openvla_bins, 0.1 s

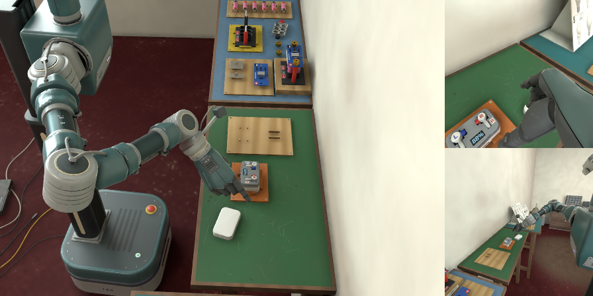R 40 93 1219, 46 42 78, 42 67 -61, 68, tips 15 -11 123, 15 101 125, 6 44 74, -10 40 66, -21 39 60. Base. Camera 1049, 0 -68 -74

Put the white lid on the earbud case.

120 135 125 129 145 144 181 128 128 128 128 128 128 128 128 128 128 128 128 128 128 128 128 128 128
